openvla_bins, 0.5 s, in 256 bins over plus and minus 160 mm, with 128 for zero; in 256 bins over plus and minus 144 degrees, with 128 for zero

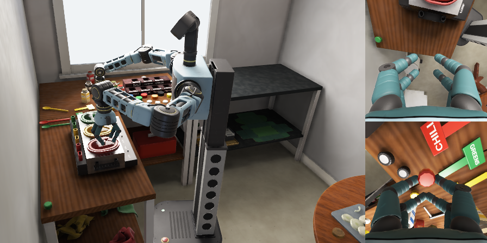R -515 -120 2026, -6 87 50, -99 -12 8, 24, tips 19 -19 129, 19 21 131, -19 5 125, -19 -4 125. L -317 72 1324, -5 87 50, 86 -21 47, 31, tips 18 23 131, 19 -24 131, -19 -23 131, -19 23 131. Base. Camera 1013, 6 -87 -49

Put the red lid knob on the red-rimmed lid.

138 67 64 128 123 125 20 128 128 128 128 128 128 128 128 128 128 128 128 128 128 128 128 128 128 71 128 128 128 128 128 128 128 128 128 128 128 128 128 128 128
